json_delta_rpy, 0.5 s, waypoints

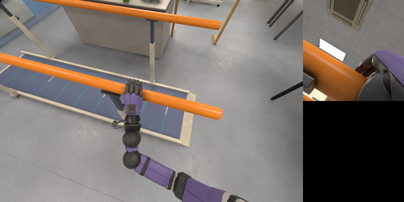R 393 -328 865, 24 -95 -19, 5 -19 98, 51, tips 17 13 123, 21 79 123, 4 78 123, -13 77 120, -28 79 107. Base. Camera 219 -62 1288, 14 -45 -88, -96 -29 0

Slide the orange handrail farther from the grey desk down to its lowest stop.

{"arm": {"position": {"x": -7.3, "y": 28.8, "z": 3.2}, "rotation": {"roll": 0.3, "pitch": 0.0, "yaw": 0.0}, "grip": 0.64, "thumb": {"thumb_x": -4.5, "thumb_y": -2.0, "thumb_z": -1.4}, "index": {"index_x": 0.0, "index_y": 6.5, "index_z": -0.1}, "middle": {"middle_x": 0.0, "middle_y": 7.4, "middle_z": 0.0}, "ring": {"ring_x": 0.0, "ring_y": 8.3, "ring_z": 0.0}, "little": {"little_x": 0.0, "little_y": 7.5, "little_z": -1.9}}}
